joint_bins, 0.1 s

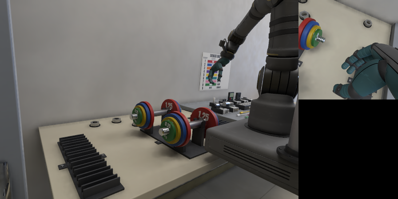R joints 68 -11 32 121 30 66 -28, 343 -89 258, -31 41 -86, 90 -16 -41, 30, tips 12 18 105, 20 60 106, 6 61 105. Torso joints 576. Base. Camera -155 649 301, 80 -57 -18, -57 -82 4

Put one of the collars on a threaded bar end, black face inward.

126 139 133 125 124 113 137 104 128 127 128 128 129 128 128 129 128 128 128 128 128
